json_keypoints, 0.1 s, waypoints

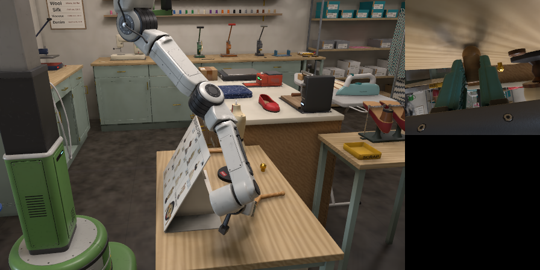R 673 -296 38, 52 64 -57, -78 63 0, 21. Base. Camera 389 -1193 654, 13 93 -35, 99 -14 -1
{"arm": {"points": [611.5, -372.6, 106.1, 689.2, -308.8, 37.6, 657.6, -283.3, 37.6]}, "base": [0.0, 0.0, 0.000]}

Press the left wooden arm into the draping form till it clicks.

{"arm": {"points": [612.3, -371.7, 118.5, 681.5, -302.6, 48.3, 665.6, -289.7, 48.3]}, "base": [0.1, -0.7, 0.000]}
